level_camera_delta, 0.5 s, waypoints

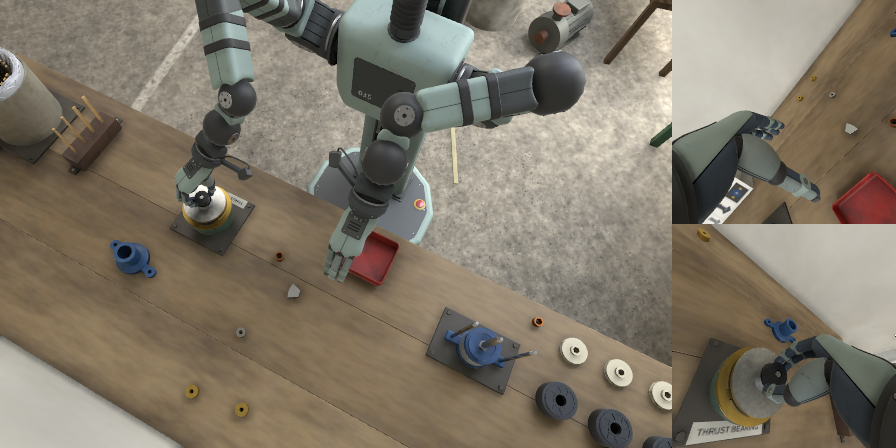R -271 880 424, 0 100 -1, -85 0 -53, 27, tips 12 19 105, 20 59 105, 5 58 105, -9 34 55. L 34 750 260, 0 100 0, 47 0 88, 81, tips 13 10 103, 18 -89 104, 3 -89 105, -11 -90 102. Base. Camera 994, 3 92 38, 100 -3 0

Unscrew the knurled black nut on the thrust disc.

R499500500500507500479t505541480i497479492m499479490r500500497 L499499501500500500500 B500500500
